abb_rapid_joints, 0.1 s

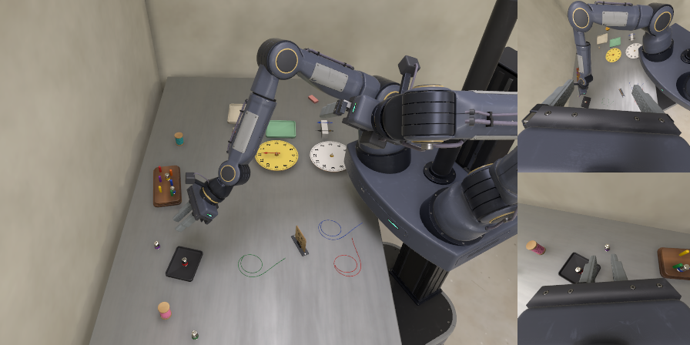R joints 7 57 4 88 48 -27 120, 686 -236 99, 73 -14 -67, -18 -98 1, 26. L joints -12 9 7 76 27 91 70, 388 57 556, -10 -74 -67, -77 48 -42, 110. Torso joints 578. Base. Camera 850 548 1108, -32 -61 -72, -88 47 0
T_ROB_R: MoveAbsJ [6.5,57.2,4.0,88.1,48.1,-26.9,120.4], vmax, fine, tool0;
T_ROB_R: g_MoveTo 26.0;
T_ROB_L: MoveAbsJ [-12.2,9.0,6.6,76.1,27.1,91.0,69.6], vmax, fine, tool0;
T_ROB_L: g_MoveTo 110.0;
Set_torso [578.1];
Set_base [0.0,0.0,0.0];

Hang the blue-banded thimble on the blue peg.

T_ROB_R: MoveAbsJ [15.2,52.4,5.8,89.1,38.7,-14.1,116.7], vmax, fine, tool0;
T_ROB_L: MoveAbsJ [-12.2,9.0,6.6,76.0,27.0,91.0,69.7], vmax, fine, tool0;
Set_base [0.1,-0.1,0.0];
